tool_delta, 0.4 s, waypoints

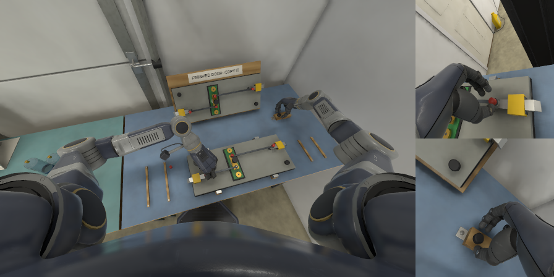R 430 650 544, 0 100 0, -26 0 97, 34, tips 15 22 124, 24 71 125, 7 71 126, -10 40 66, -21 40 59. L -12 594 173, 6 100 -7, -70 9 71, 22, tips 15 -29 125, 24 -65 125, 7 -65 125, -10 -40 66, -21 -39 59. Base. Head 0 60. Camera 691, 0 87 50, 100 0 0

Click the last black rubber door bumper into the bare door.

R500500508500500500499t500500500i500500500m500500500r500500499l500500500 L500500500500500500501t500500500i501500500m500500500r500500500l499500500 B500500500 E500499
